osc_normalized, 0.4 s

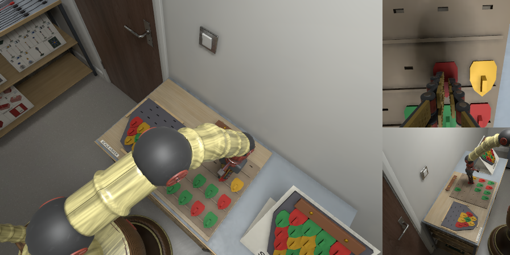R 608 -164 49, -13 0 -99, 1 -100 0, 6. Base. Camera 284 -223 1042, 36 29 -89, 65 -76 2

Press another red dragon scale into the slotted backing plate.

[0.005, 0.004, 0.064, 0.000, 0.000, 0.000, 1.00, 0.000, 0.000, 0.000]
